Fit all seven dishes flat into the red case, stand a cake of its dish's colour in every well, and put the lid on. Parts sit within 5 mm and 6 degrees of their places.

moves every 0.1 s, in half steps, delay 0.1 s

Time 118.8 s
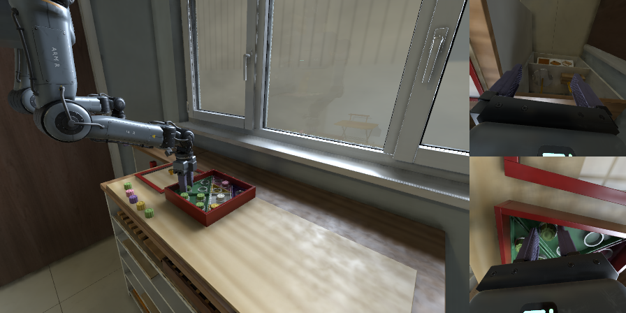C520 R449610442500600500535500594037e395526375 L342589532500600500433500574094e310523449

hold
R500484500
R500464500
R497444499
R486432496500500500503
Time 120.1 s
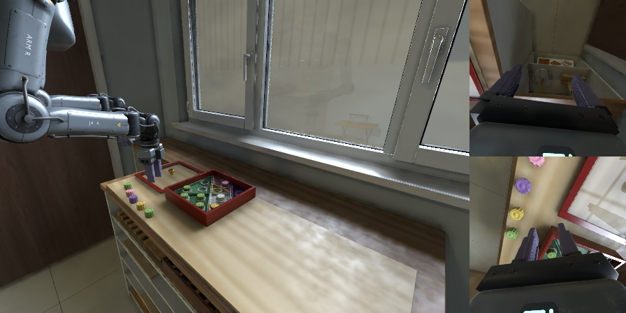C520 R418595433501600500514500599040e390520349 L342589532500600500433500574094e310523449

R424526479500480500500
R442542483498484501500
R468544492500490500500e513500502
R487536498501496502500e502502506
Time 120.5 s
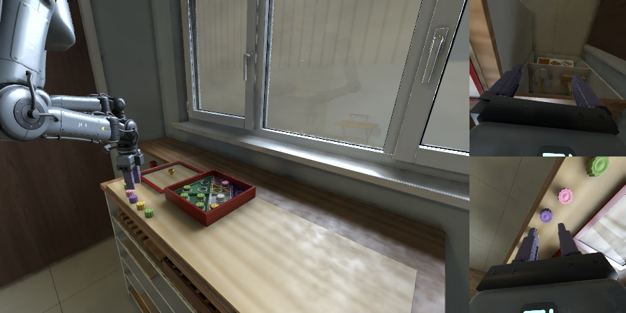C520 R402600427501600500499500600040e398517342 L342589532500600500433500574094e310523449

R499520498501498502500e495502504
Re494500502
hold
hold
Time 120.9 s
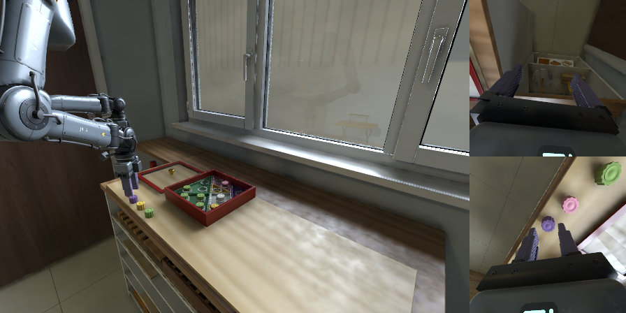C520 R400605427500600500496500600040e398517342 L342589532500600500433500574094e309523449

R499512503
R499524503
R499526503
R500522500500500500497
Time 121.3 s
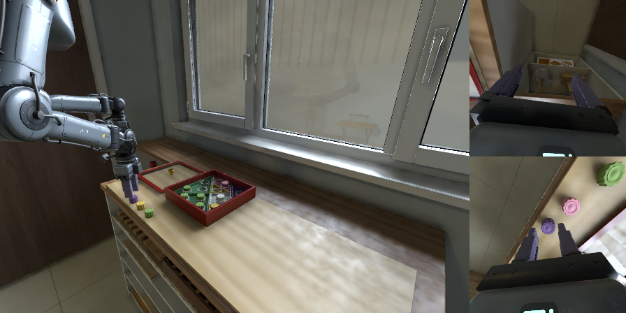C520 R400608427500600500496500600040e397518344 L342589532500600500433500574094e309523449

R500518500
R500516500
R500510500
R500502500500500500497
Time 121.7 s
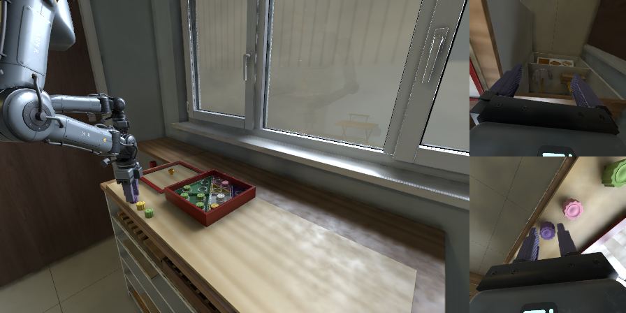C520 R400612427500600500496500600037e397519345 L342589532500600500433500574094e309523449

hold
R500500500500500500497
hold
R500500500500500500497
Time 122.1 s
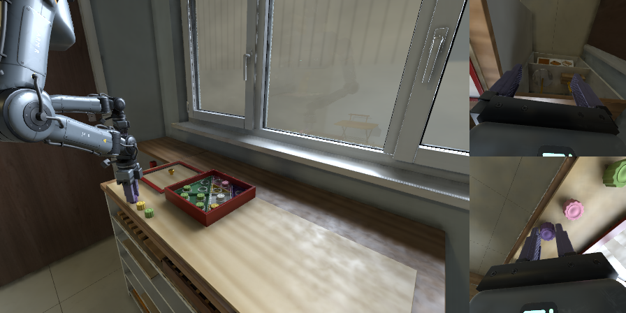C520 R400613427500600500496500600031e397519346 L342589532500600500433500574094e309523449

hold
R500500500500500500497
hold
R500496500
R500480500500500500497
R502460499
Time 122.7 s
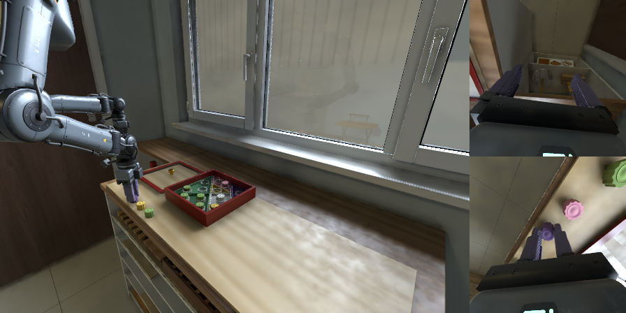C520 R400612427500600500496500600027e397519346 L342589532500600500433500574094e309523449

R515438499500498500500
R535424503500496500500
R568442507500492500497
R595470509500490500500
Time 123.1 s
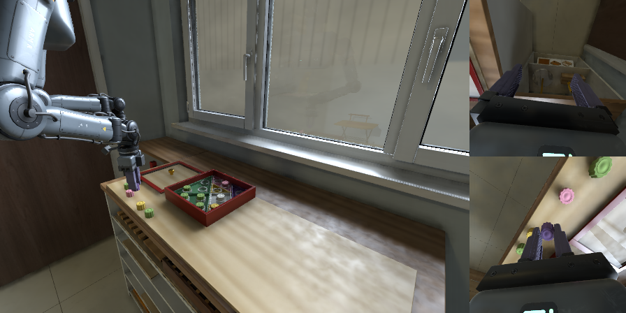C520 R405598428500600500494500600026e396517341 L342589532500600500433500574094e310523449

R606488507498490501500
R610496508497492499500
R612500507499492498500
R610500508500490500500
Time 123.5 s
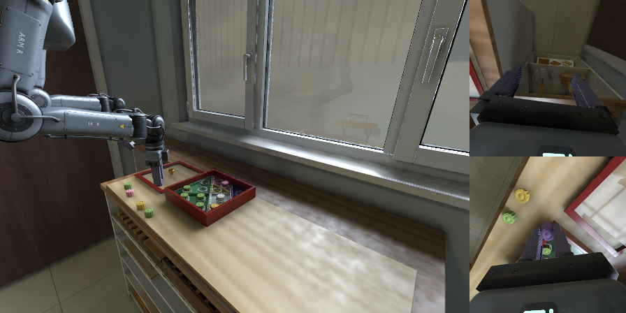C520 R429596430500600500487500599025e386520351 L342589532500600500433500574094e309523449

R610500508500490500500
R610500508499490498500
R612498507499490498500
R612498507500490500500
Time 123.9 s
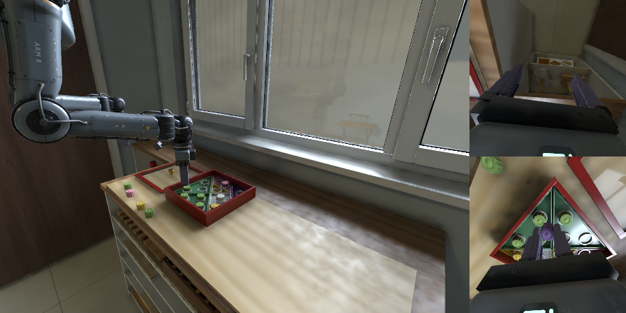C520 R454596432500600500479500598025e390525368 L342589532500600500433500574094e309523449

R610498508500490500500
R610500508499492498500
R609500506499492498500
R609498506500490500500
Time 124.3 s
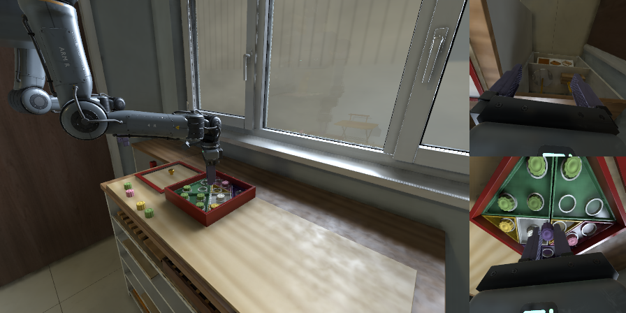C520 R479596434500600500472500596025e405526381 L342589532500600500433500574094e309523449

R604500508500490500500
R597504508501492497500
R571512504501494497500
R540518501500496500500
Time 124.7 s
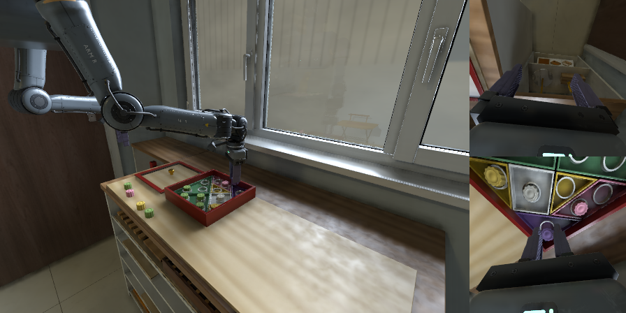C520 R501597436500600500465500594025e425523389 L342589532500600500433500574094e309523449

R517514501
hold
hold
hold
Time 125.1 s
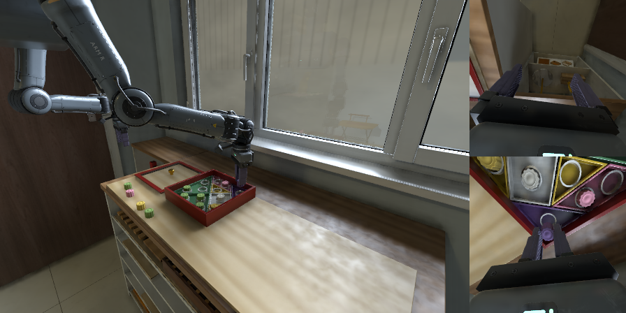C520 R505599436500600500464500593025e431520391 L342589532500600500433500574094e309523449

R498518501
R496536501
R498538501
R500534500
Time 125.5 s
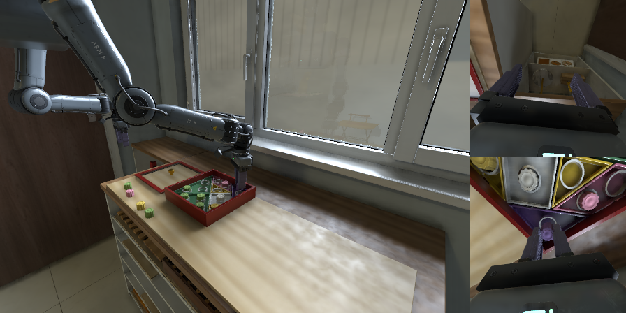C520 R504604436499600500464500593025e432520391 L342589532500600500433500574094e309523449

R500528500
R500522500500500500512
R500512500
hold
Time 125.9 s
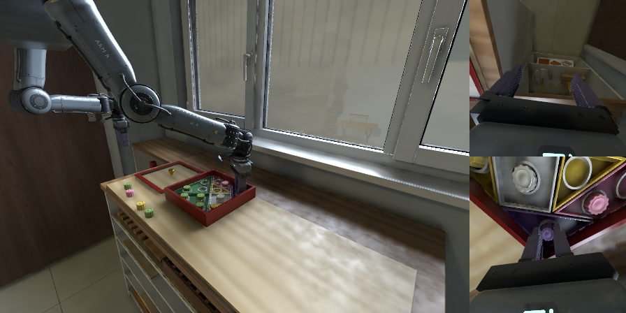C520 R504610436499600500464500593025e435518392 L342589532500600500433500574094e309523449

hold
hold
hold
R501482502
R496466499500500500503
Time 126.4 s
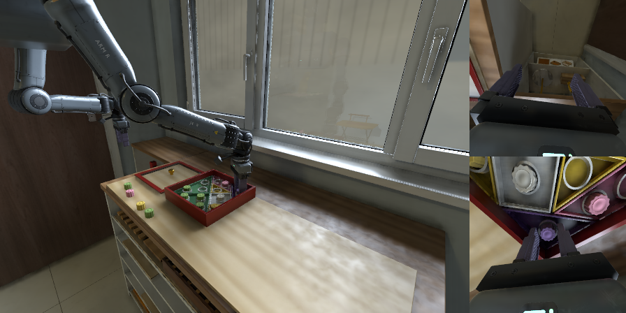C520 R504610436500600500464500593037e435518392 L342589532500600500433500574094e309523449

R476456491500502500500
R449454481500506500500
R426470472500508500500
R409488467500510500500
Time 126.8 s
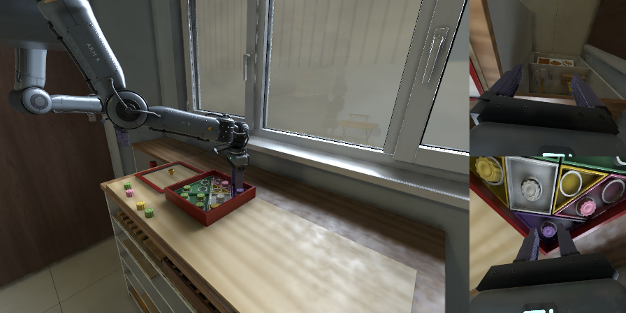C520 R499600434500600500466500594037e425523388 L342589532500600500433500574094e310523449

R403498462500512500500
R403502462498512501500
R404502464498510501500
R404502464501510502500
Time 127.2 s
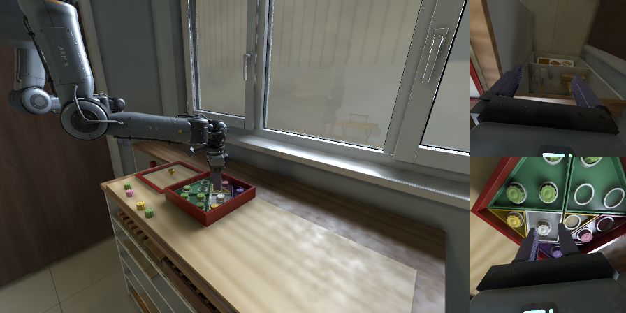C520 R478599426501600500474500597040e404526378 L342589532500600500433500574094e310523449

R403502462501512502500
R406502464500512500500
R406500464500510500500
R406500464500510500500e439472436
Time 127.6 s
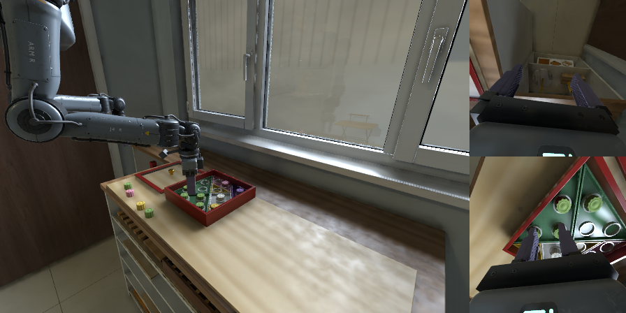C520 R457599418500600500482500598040e385524367 L342589532500600500433500574094e310523449

R406502464500510500500e447466429
R408504463500510500500e454460429
R414512467501510502500e467460433
R424520472501510502500e484464440
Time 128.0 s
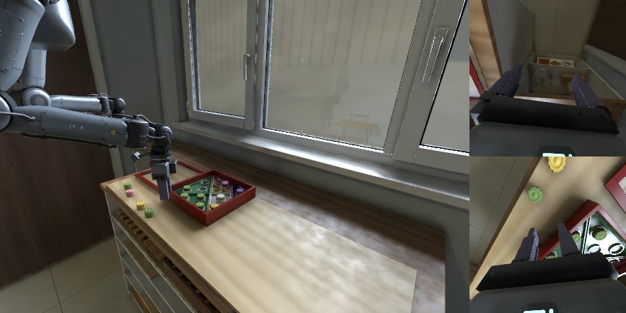C520 R436599409501600500490500600040e373516351 L342589532500600500433500574094e310523449

R449526481500508500500e496478461
R476528491500504500500e502494487
R493518498
R498506501
